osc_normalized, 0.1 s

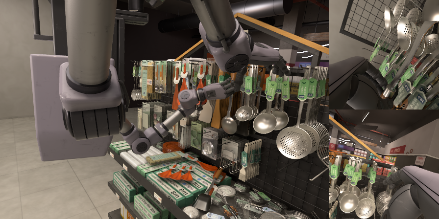R 467 -173 688, 48 41 -78, 87 -10 48, 96, tips 15 -12 123, 26 105 124, 5 106 125, -16 106 122, -40 102 103. L 659 181 629, 88 17 44, -19 98 0, 14, tips 15 -31 124, 22 -60 126, 5 -61 125, -11 -54 121, -30 -56 109. Base. Camera 36 -646 709, 33 92 -21, 95 -32 5

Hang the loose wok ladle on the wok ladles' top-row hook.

[0.000, 0.000, 0.000, 0.000, 0.000, 0.000, -1.00, 0.000, 0.000, 0.000, 0.000, 0.000, 0.000, 0.000, 0.000, 0.000, 0.000, 0.000, 0.000, 0.000, 0.000, 0.000, 0.000, 0.000, 0.000, 0.000, 0.000, 0.000, 1.00, -0.007, 0.098, 0.041, 0.006, -0.058, 0.025, 0.000, -0.030, 0.015, 0.001, -0.014, 0.005, 0.000, 0.000, 0.000, 0.000, 0.000, 0.000]
